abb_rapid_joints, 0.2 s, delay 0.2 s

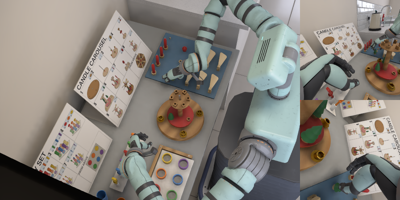R joints 80 56 -101 123 47 -76 95, 440 -149 888, 14 -27 -95, 87 49 -2, 36, tips 13 15 104, 18 63 105, 3 64 105. L joints 35 73 -36 110 125 -57 21, 424 198 990, -34 -51 -79, -84 55 1, 16, tips 13 -25 105, 18 -54 105, 3 -53 105. Torso joints 287. Base. Camera 105 699 2453, 23 -41 -89, -93 -35 -8
T_ROB_R: MoveAbsJ [80.0,56.0,-100.8,123.4,46.6,-75.9,95.0], vmax, fine, tool0;
T_ROB_R: g_MoveTo 35.5;
T_ROB_R: Set_thumb [12.9,15.5,104.2];
T_ROB_R: Set_index [18.0,63.2,104.9];
T_ROB_R: Set_middle [3.3,64.0,105.1];
T_ROB_L: MoveAbsJ [35.2,72.7,-35.6,110.0,125.0,-57.0,21.2], vmax, fine, tool0;
T_ROB_L: g_MoveTo 16.2;
T_ROB_L: Set_thumb [12.8,-24.8,104.8];
T_ROB_L: Set_index [17.7,-53.7,105.3];
T_ROB_L: Set_middle [3.3,-53.5,105.0];
Set_torso [287.2];
Set_base [0.0,0.0,0.0];

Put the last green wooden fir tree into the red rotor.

T_ROB_R: MoveAbsJ [78.4,54.8,-102.6,121.9,43.1,-81.9,95.6], vmax, fine, tool0;
T_ROB_R: g_MoveTo 35.7;
T_ROB_R: Set_thumb [13.0,15.6,104.1];
T_ROB_R: Set_index [18.0,62.8,104.9];
T_ROB_R: Set_middle [3.4,63.2,104.9];
T_ROB_L: MoveAbsJ [35.2,72.7,-35.6,109.9,125.0,-57.0,21.1], vmax, fine, tool0;
T_ROB_L: g_MoveTo 16.6;
T_ROB_L: Set_index [17.7,-53.1,105.8];
T_ROB_L: Set_middle [3.3,-53.4,104.9];
Set_base [0.1,0.0,0.0];
